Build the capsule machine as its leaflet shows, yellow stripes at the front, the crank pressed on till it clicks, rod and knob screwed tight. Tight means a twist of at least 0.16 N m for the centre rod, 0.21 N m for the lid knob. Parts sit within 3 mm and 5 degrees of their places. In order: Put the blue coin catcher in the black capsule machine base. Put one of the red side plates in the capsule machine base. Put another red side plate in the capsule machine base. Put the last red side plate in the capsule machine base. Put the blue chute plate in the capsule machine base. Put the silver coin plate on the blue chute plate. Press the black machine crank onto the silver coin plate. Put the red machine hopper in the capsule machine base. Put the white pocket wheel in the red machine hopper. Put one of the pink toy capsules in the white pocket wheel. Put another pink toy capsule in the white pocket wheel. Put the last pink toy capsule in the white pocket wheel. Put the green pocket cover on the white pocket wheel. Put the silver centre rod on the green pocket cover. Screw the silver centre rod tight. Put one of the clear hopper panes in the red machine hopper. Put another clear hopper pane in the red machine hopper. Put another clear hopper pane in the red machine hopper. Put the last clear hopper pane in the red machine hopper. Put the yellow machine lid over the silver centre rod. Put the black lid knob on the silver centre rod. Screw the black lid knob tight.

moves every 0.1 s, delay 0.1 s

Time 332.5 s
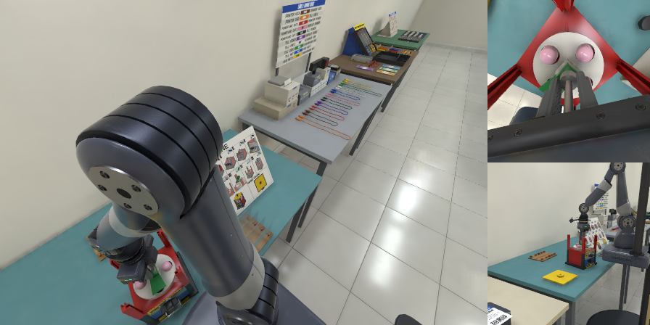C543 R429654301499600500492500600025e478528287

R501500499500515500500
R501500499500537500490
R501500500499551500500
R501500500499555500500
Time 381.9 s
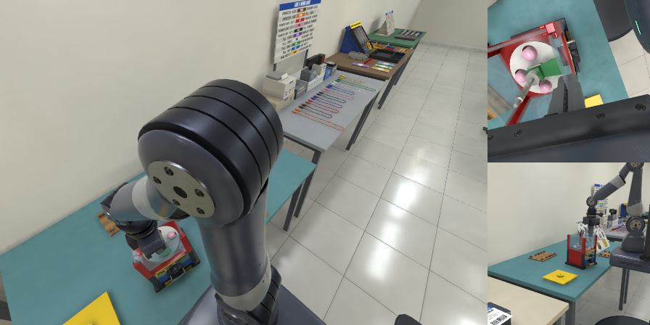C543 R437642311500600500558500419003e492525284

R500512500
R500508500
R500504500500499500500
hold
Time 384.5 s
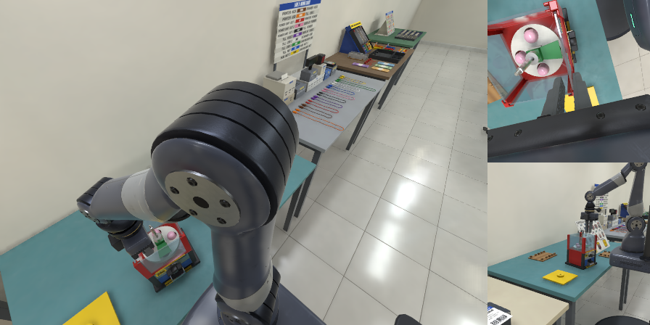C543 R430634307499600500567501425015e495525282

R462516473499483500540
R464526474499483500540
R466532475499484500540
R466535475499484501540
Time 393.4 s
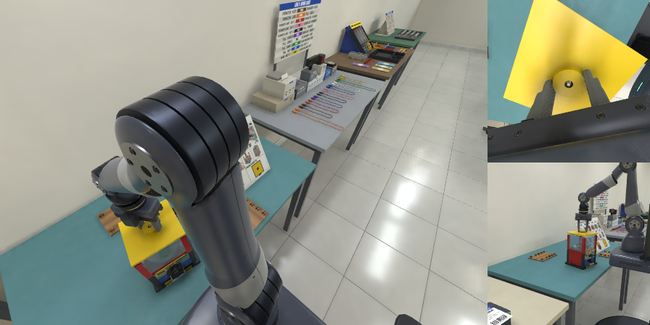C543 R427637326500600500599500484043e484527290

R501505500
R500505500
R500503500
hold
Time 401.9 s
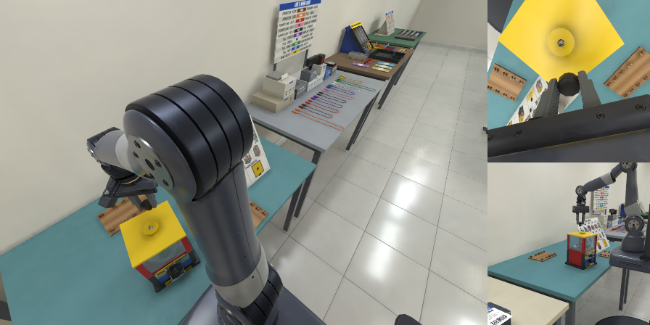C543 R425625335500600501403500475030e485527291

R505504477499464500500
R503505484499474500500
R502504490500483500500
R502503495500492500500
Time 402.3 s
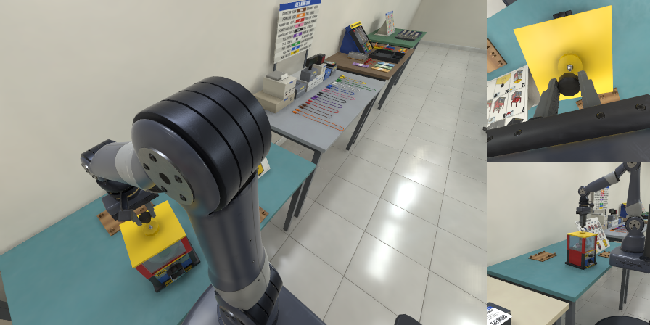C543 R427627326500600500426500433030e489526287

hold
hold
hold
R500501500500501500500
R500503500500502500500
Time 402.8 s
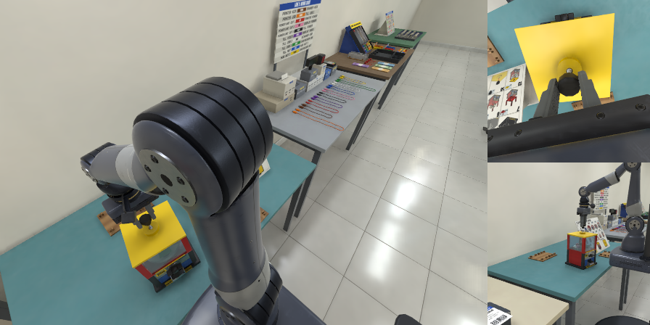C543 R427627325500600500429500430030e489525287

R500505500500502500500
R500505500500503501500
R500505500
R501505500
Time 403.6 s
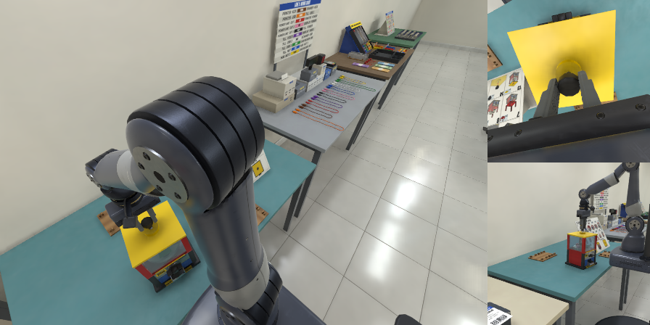C543 R427631326499600500426499433030e488526288

R500504500
hold
hold
R500501500500522500500
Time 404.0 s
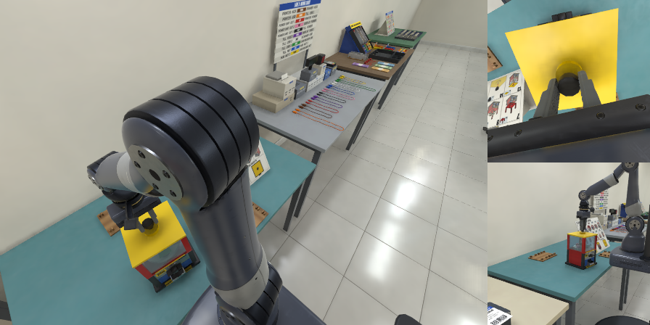C543 R427633326499600500426500433030e486526289

R500501500500546501500
R500501500500554501500
R500501500499554500500
R500501500499555500500
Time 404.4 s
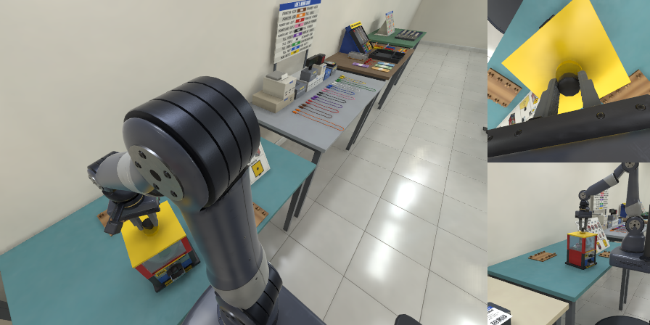C543 R427633326499600500404499471030e487526288

R501501500500555500500
R501501500500555500500
R501501500500555500500
R501501500500555500500
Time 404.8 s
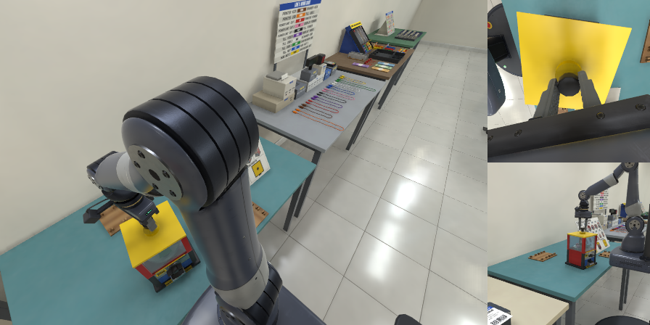C543 R427633326499600500419499559030e486526289

R502501499500555500500
R502500499500555501500
R502500499500555500500
R502500499500555500500
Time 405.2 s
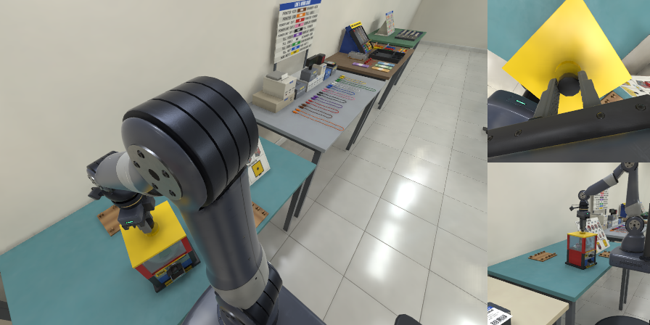C543 R427633326499600500489500599030e487526288

R502500499500555500500
R502500498499556500500
R502500498499555500500
R502500498499555500500
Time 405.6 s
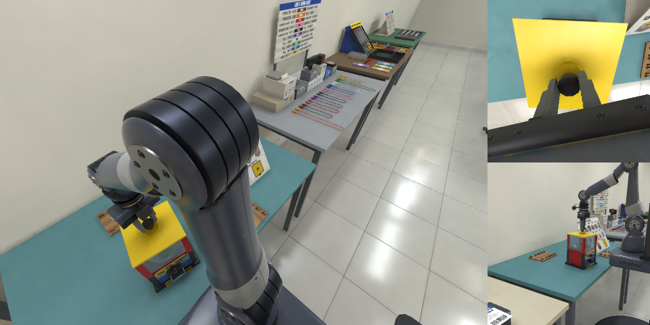C543 R427633326499600500566501575030e487526288

R502500497499555500500
R501500497499554500500
R501500497499554500500
R501500497499556500500
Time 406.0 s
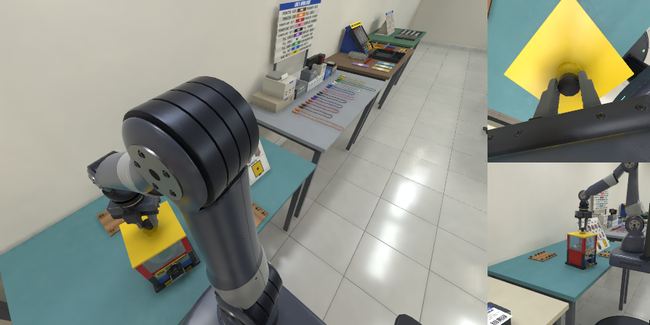C543 R427633326499600501599501513030e486526288

R501500497499555501500
R500500497499555501500
R500500497499555501500
R500500498500555501500
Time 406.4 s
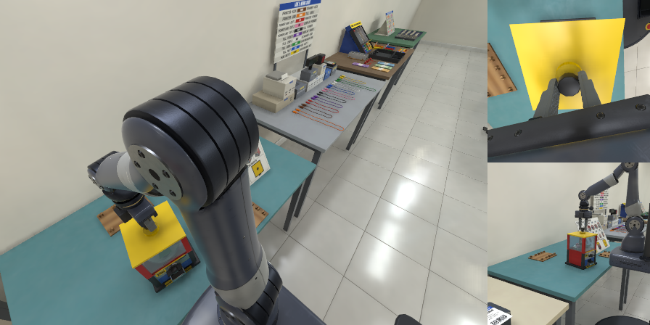C543 R427633326499600500569501428030e486526288

R499500498500555501500
R499499498500554501500
R499499498500551501500
R499499499500532501500
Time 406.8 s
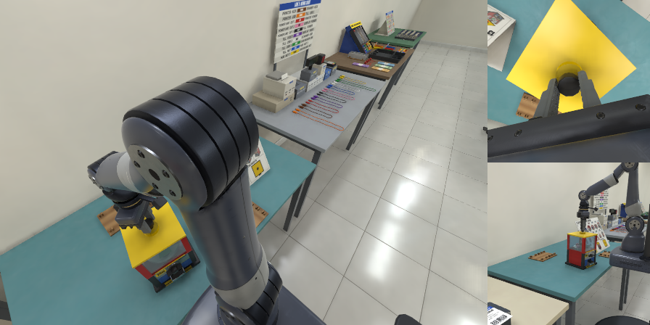C543 R427633326500600500504500400030e486526288

hold
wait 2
R500500500500500500500
hold
hold
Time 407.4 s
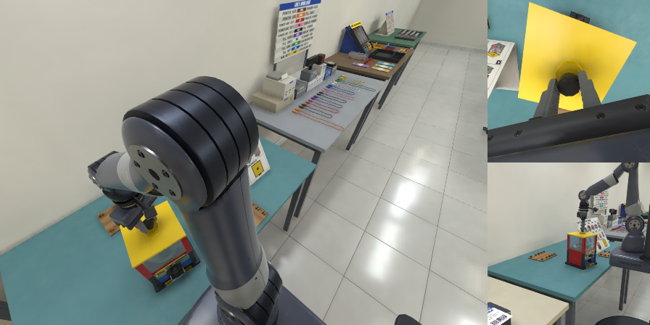C543 R427633326500600500466500406030e486526289

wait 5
R500500500500500500514
R500500500500500500510
hold
hold
R501499500500495500500
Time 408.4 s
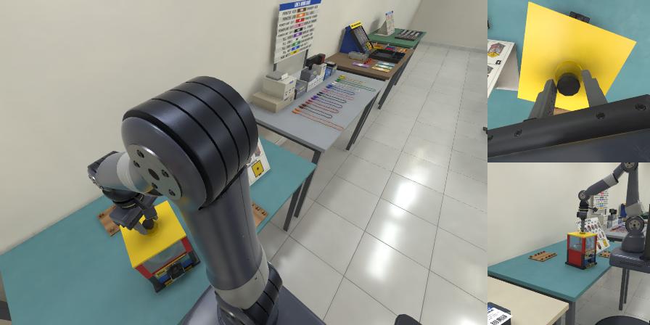C543 R427633326500600500466500406040e486526289

R501499500500475501500
R500499499500455501500
R500500499500446500500
R500500500500446500500
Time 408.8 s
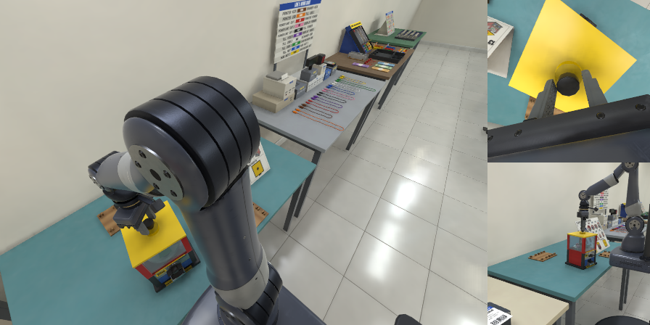C543 R427633325499600500502500400040e487526289

R501500501500446500500
R501499501500446500500
R501499500500446500500
R500500500500445500500
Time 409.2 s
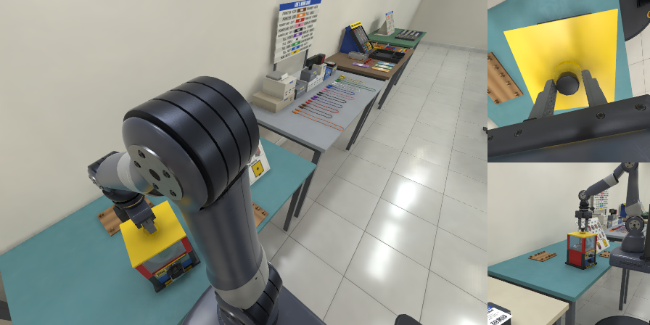C543 R427633326499600500575501434040e487526289

R500500500500446500500
R501500500500445500500
R501500500500445500500
R501500500500445500500
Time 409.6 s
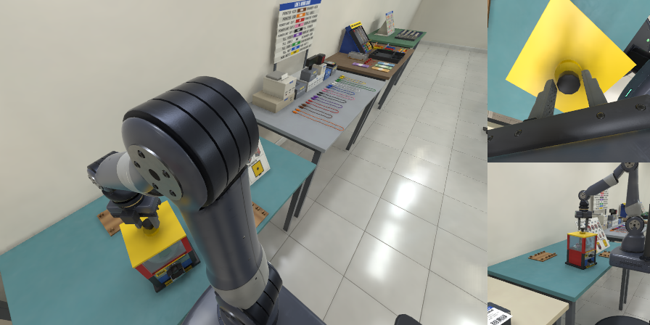C543 R427633325499600500599501511040e487526289

R500499500500446500500
R501499500500446500500
R501500501500445500500
R501500501500445500500
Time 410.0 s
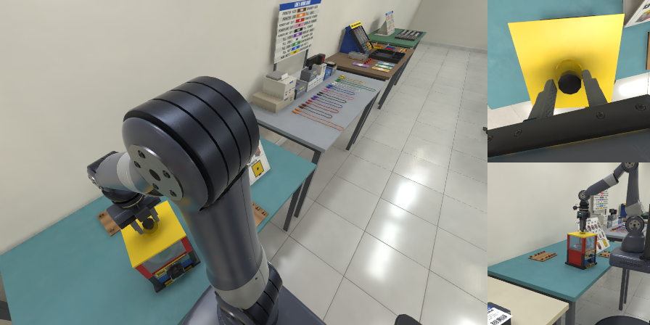C543 R427633325499600500558501582040e487526289

R500500500500446500500
R500500500500446500500
R501500500500444500500
R501499500500445500500
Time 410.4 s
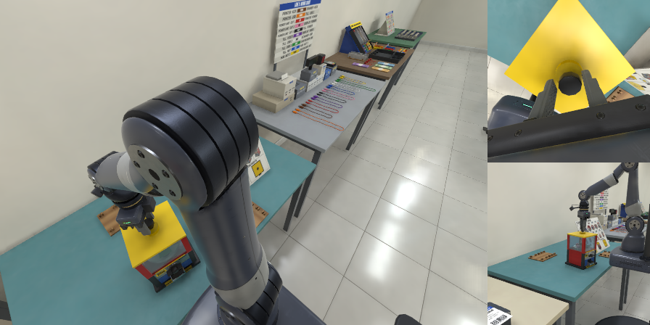C543 R427633326499600500478500598040e486526289

R501499500500446500500
R500500500500445500500
R501500500500445500500
R501500500500446501500
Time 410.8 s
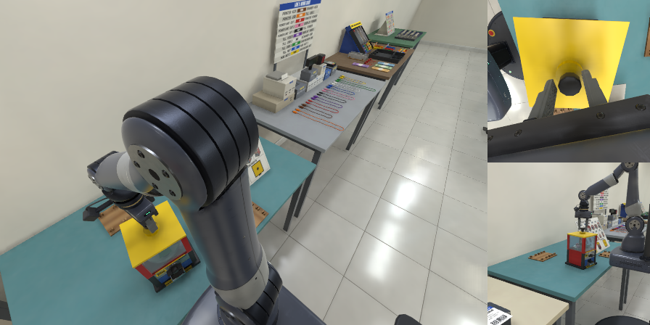C543 R427633325499600500413500549040e486526289

R501499500500444501500
R500499501501445500500
R500500501501446500500
R501500500500451500500
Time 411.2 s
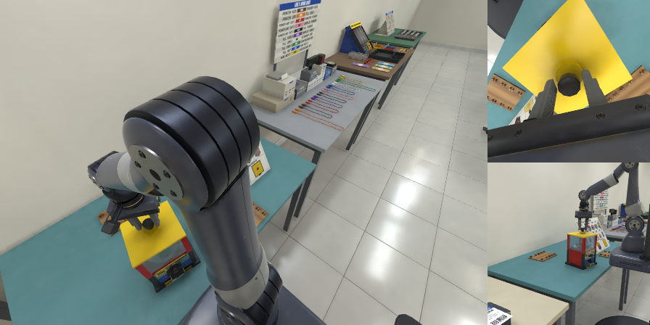C543 R427633326499600500405499468040e487526289

R501500500500470500500
hold
hold
R501499500500500500484
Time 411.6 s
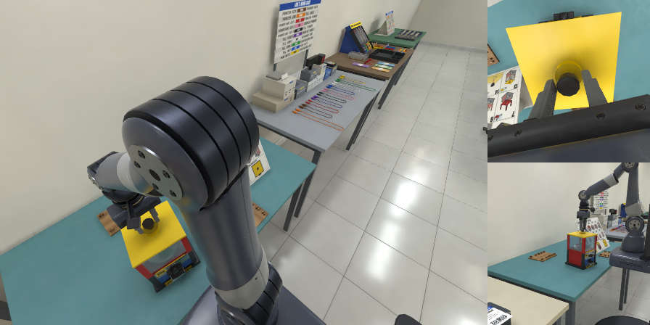C543 R427633326499600500430500428040e487526289

hold
hold
hold
R500500500500506500500
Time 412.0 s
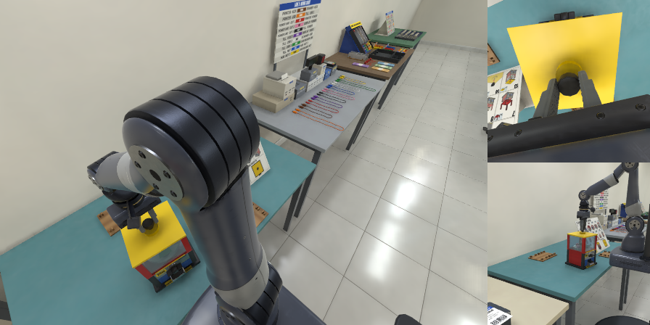C543 R427633326499600500430500428030e487526288

R500500500499526500492
R500500500499545501500
R500500500500553500500
R500500500500554500500
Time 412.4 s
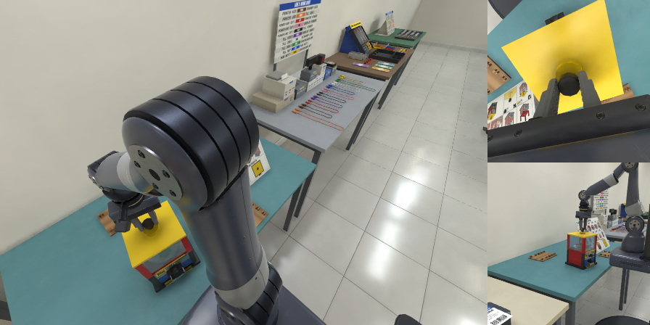C543 R427633326499600500409499459030e487526289

R500500500500554501500
R501500500500555500500
R501500500500555500500
R501500500500556500500
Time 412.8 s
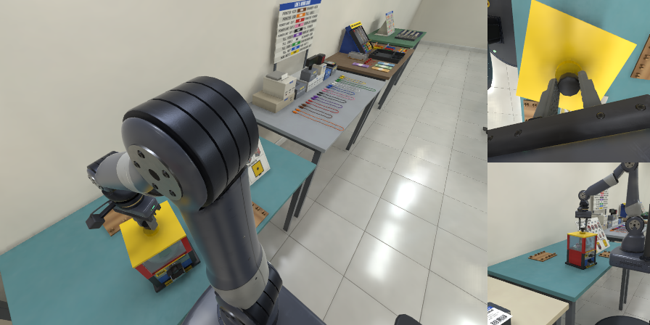C543 R427633326499600500408499539030e486526289

R501500500500555500500
R502500500500555500500
R502500499500555500500
R502500499500555500500
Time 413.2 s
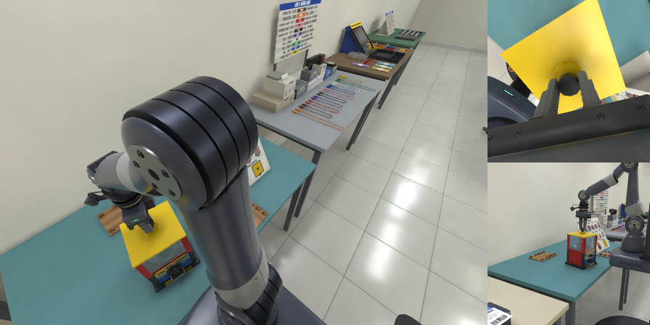C543 R427633326499600500468500595030e486526289

R502500499500555500500
R502500499500555500500
R502500498500554500500
R502500498500554500500
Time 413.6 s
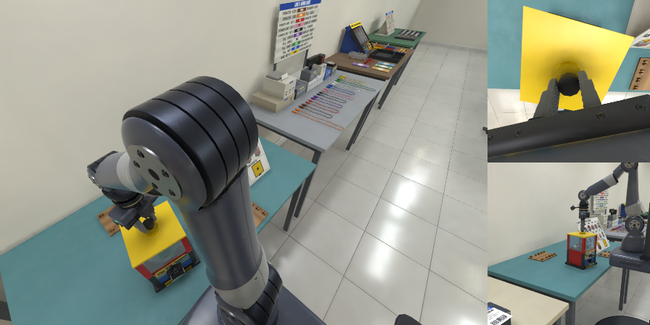C543 R427633326499600500549500587030e486526289

R502500498499555500500
R502500498499556500500
R501500497499555500500
R501500497499555500500
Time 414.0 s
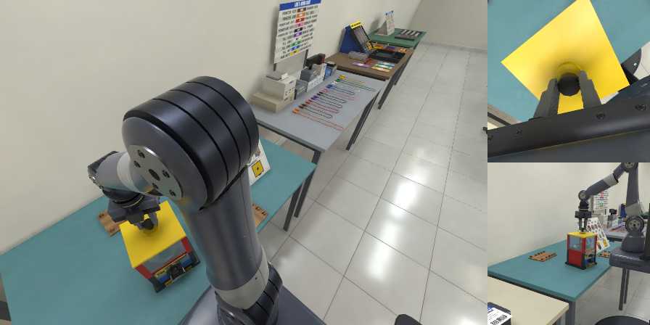C543 R427633326499600501598501522030e486526288

R501500497499555500500
R501500497499555501500
R500500497499555501500
R500500498499555500500
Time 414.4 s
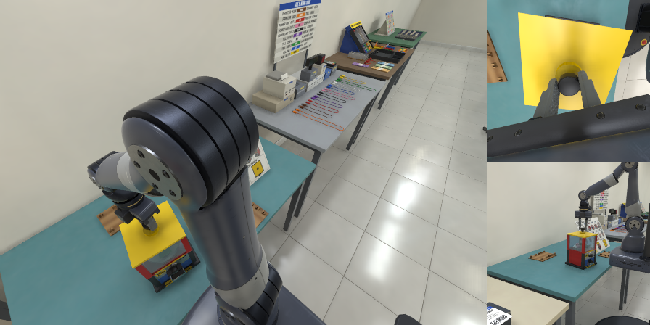C543 R427633326499600501581501442030e486526288

R500500498500555501500
R500500498500555501500
R499500498499554501500
R499500498500549500500
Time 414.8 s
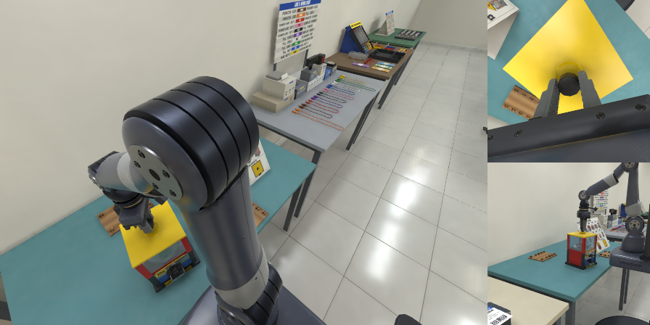C543 R427633326499600500511500401030e486526288

R499500499500530500500
R499500499500510501500
hold
hold
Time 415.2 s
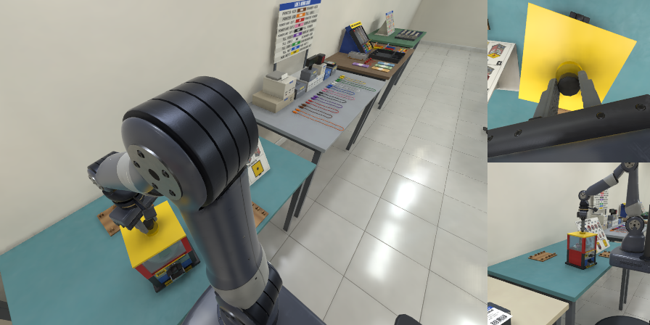C543 R427633326499600500465500406030e486526289

R500500500500500500500
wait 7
R500500500500500500514
R500500500500500500509
hold
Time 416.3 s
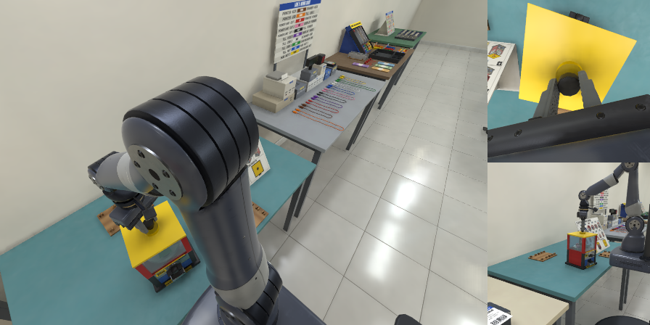C543 R427633326499600500465500407034e486526289

hold
R501499500500499500500
R501499500500483500500
R500500500500460501500
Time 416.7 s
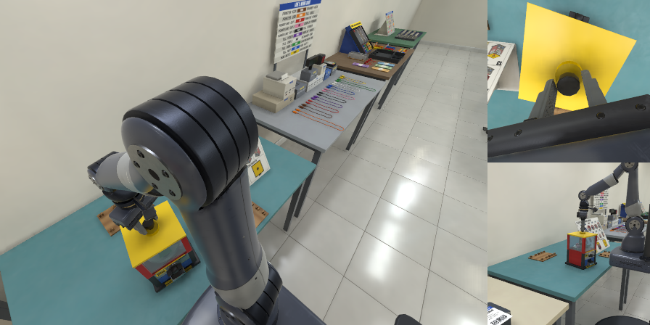C543 R427633326500600500465500406039e486526289

R500500499500448500500
R501500500500446500500
R500500500500445500500
R500500500500445500500
